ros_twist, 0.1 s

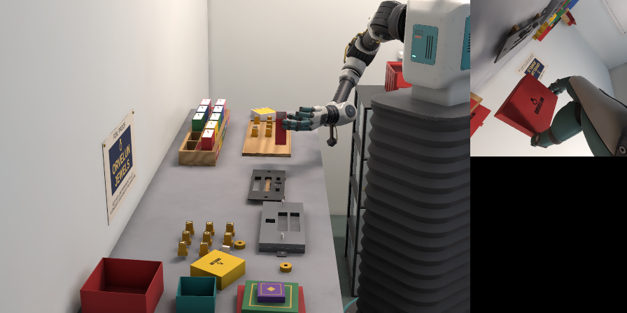R 279 -356 162, 76 -64 10, 65 76 0, 86, tips 15 -3 125, 24 98 126, 7 97 126, -10 42 56, -22 42 51. Base. Camera 1572 1128 738, -56 -76 -34, -81 59 0

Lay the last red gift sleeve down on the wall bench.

twist: {linear: {x: 0.000, y: 0.000, z: 0.000}, angular: {x: 0.00, y: 0.00, z: 0.00}}
gripper: {position: 0.071}
thumb: {thumb_x: 0.000, thumb_y: 0.000, thumb_z: 0.000}
index: {index_x: 0.000, index_y: 0.000, index_z: 0.000}
middle: {middle_x: 0.000, middle_y: 0.000, middle_z: 0.000}
ring: {ring_x: 0.000, ring_y: 0.000, ring_z: 0.000}
little: {little_x: 0.000, little_y: 0.000, little_z: 0.000}
cmd_vel: {linear: {x: -0.010, y: -0.008}, angular: {z: -0.01}}
